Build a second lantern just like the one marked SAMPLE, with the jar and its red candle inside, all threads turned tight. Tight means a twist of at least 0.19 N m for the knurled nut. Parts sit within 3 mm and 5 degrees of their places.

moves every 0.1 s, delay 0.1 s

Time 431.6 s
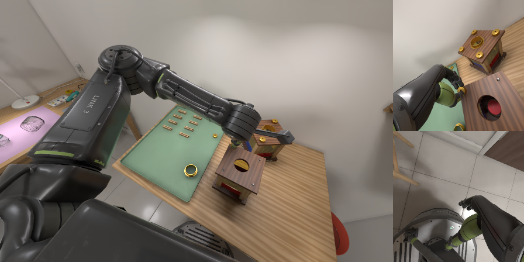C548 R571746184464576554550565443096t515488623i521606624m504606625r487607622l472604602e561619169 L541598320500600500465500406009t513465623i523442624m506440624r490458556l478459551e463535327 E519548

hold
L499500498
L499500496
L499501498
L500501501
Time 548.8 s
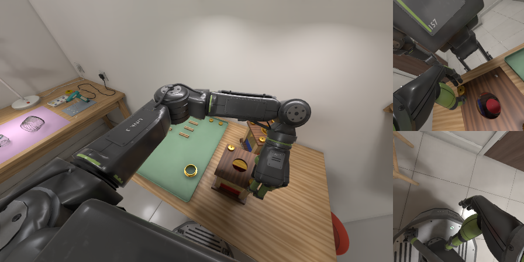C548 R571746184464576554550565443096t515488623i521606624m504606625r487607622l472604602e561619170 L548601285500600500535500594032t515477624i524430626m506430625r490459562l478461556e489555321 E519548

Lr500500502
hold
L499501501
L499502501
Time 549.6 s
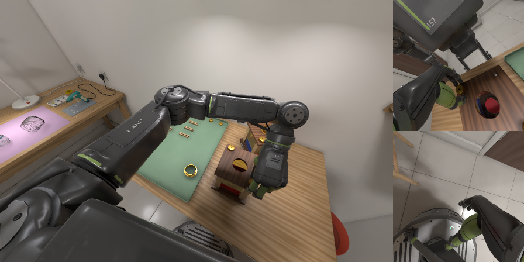C548 R571746184464576554550565443096t515488623i521606624m504606625r487607622l472604602e561619170 L548603286500600500535500594031t515476624i524430626m506430625r490460566l479461560e489556321 E519548

hold
L499499500
L499497500e500495500
hold
hold
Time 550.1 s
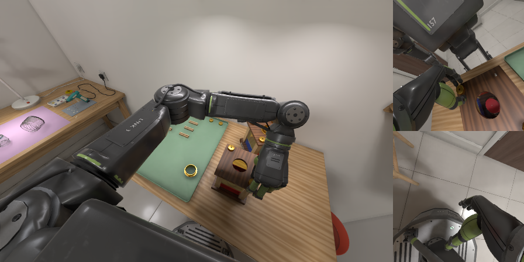C548 R571746184464576554550565443096t515488623i521606624m504606625r487607622l472604602e561619170 L548602286500600500535500594031t515476624i524430626m506430625r490460566l479461560e489556321 E519548

hold
L499499500500488500500
L499499499500474500500
L498499500500463500500e468499513
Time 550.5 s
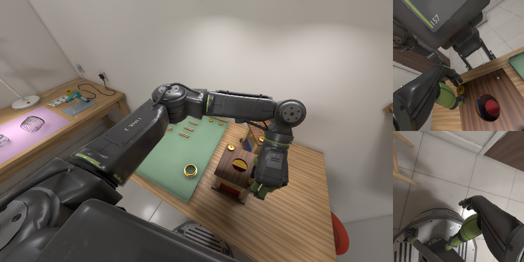C548 R571746184464576554550565443096t515488623i521606624m504606625r487607622l472604602e560619170 L548602285499600500523500597031t515476624i524430626m506430625r490460566l479461560e487555322 E519548

L498499500500456500500
L498499500500452500500e459491512
L499500500500451499500
L499499500500453499500e466477505
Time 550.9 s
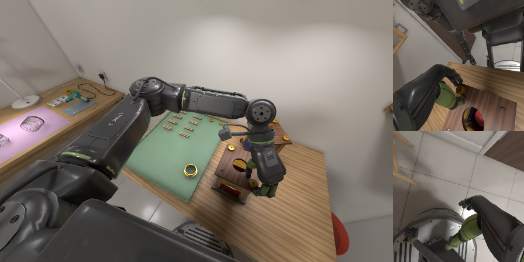C548 R571746184464576554550565443096t515488623i521606624m504606625r487607622l472604602e561619169 L548602285499600500457499590031t515476624i524430626m506430625r490460566l479461560e472554327 E519548

L499499499500455499500e475463501
L499499499500460499500
L499498499499465500500e494461494
L499499500499468500500e499472494
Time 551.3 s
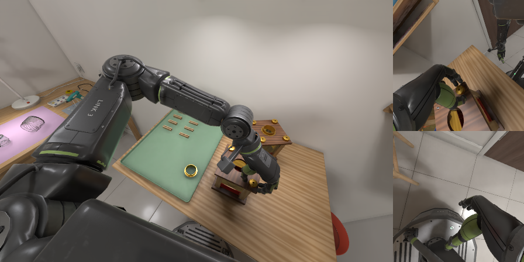C548 R571746184464576554551565443096t515488623i521606624m504606625r487607622l472604602e561619170 L548603285500600500412500547031t515476624i524430626m506430625r490460566l479461560e461540328 E519548

L499500500500468500500e500501500
L499500500500466500500e505527504
L500499501500462500500e511535505
L500499501500458500500
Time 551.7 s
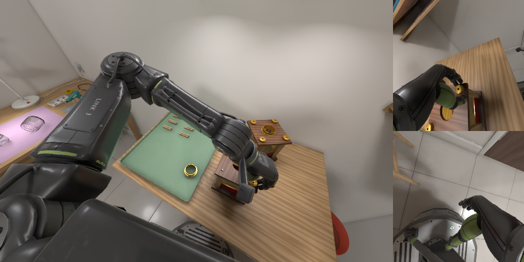C548 R571746184464576554550565443096t515488623i521606624m504606625r487607622l472604602e561619170 L548602285500600500400500499031t515476624i524430626m506430625r490460566l479461560e461539328 E519548

L500499500501453500500
L501499500501451500500
L501499500501454501500
L500499501501467501500e536493487
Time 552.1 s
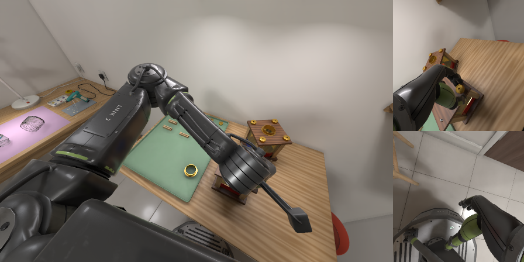C548 R571746184464576554550565443096t515488623i521606624m504606625r487607622l472604602e561619170 L548602285501600499424500436031t515476624i524430626m506430625r490460566l479461560e475544326 E519548

L499499501501481501500
L498500501500492501500
hold
L499499501500499500500
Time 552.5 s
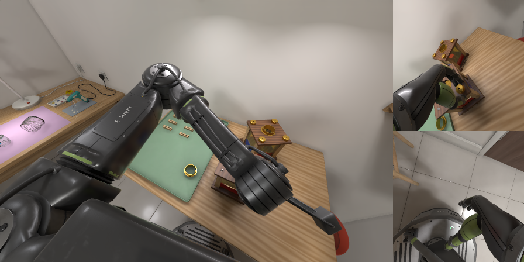C548 R571746184464576554550565443096t515488623i521606624m504606625r487607622l472604602e561619170 L548602285500600500442500419031t515476624i524430626m506430625r490460566l479461560e485543323 E519548

hold
hold
hold
L500500502
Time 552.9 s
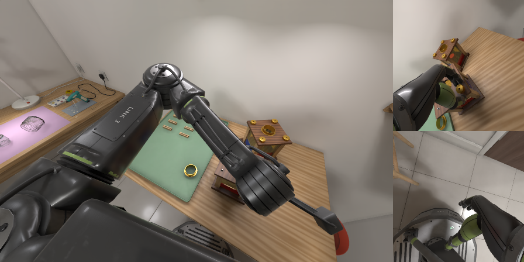C548 R571746184464576554550565443096t515488623i521606624m504606625r487607622l472604602e561619170 L549602285500600500443500418031t515476624i524430626m506430625r490460566l479461560e485543323 E519548

L501500503t500495500i499506500m500505500
hold
Lt500495500i500506500m500505500
Lt500499500i500501500m500501500
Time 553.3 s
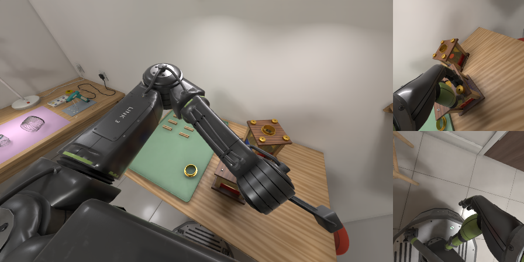C548 R571746184464576554550565443096t515488623i521606624m504606625r487607622l472604602e561619170 L549602285500600500442500418023t515472624i523435626m506435625r490460566l479461560e485543323 E519548

Lt501490497i500505498m500505498r500500499l500500499
Lt502479493i498510497m500510496r500500497l500500497
L499499501500502500500t503472489i498513495m499513494
L499499501500512500500t502474490r500500497e489496504
L499499501500524500500m500513495r500500497l501499498
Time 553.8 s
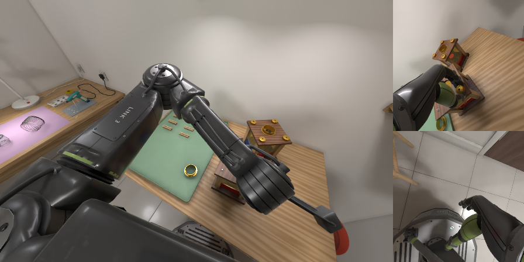C548 R571746184464576554550565443096t515488623i521606624m504606625r487607622l472604602e561619170 L549602285500600500441500419017t516469624i523438625m506436625r490460563l479461557e485543323 E519548

L498499501500536500500t501476491i499511497l501499498
L498499502499545500500t501477492i499510497m500512495r500500497l501499498e457501511
L498499501499547499500t500479493i498509498m499511496r500500497l500500498
L498499501499546499500t499484495i498506498m499508497l500500498e465497505
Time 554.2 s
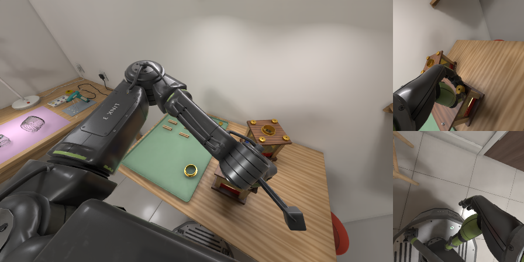C548 R571746185464576554550565443096t515488623i521606624m504606625r487607622l472604602e561619170 L549602285499600500410499457016t516469624i524439625m506436625r490460560l479460555e471543327 E519548

L498499501500542499500t499487496i499505498m500507497r500499497l500500498e476489501
L499499502500537499500t498490497i499505498m501506498l500499498
L499499502499535499500t498491498i499505499m501505498
L500499501499535499500t498490497i499505499m500507498r499499499l500499499e497518503
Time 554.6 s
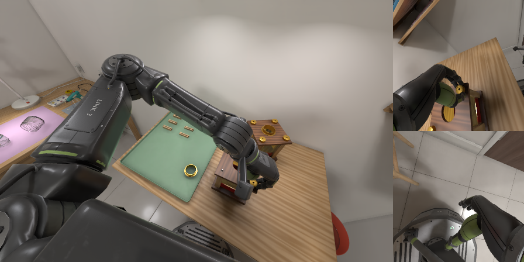C548 R571746184464576554550565443096t515488623i521606624m504606625r487607622l472604602e561619170 L549602285499600501402499518017t516469624i524438625m506436625r491459557l479460552e461540328 E519548

L500499501499534500500t499487496i499506498m500508497e504532503
L500499501499537500500t499488496i499505498m500507497r499498499
L500499501499543500500t498489497m500506498
L500499501500547499500t498488497
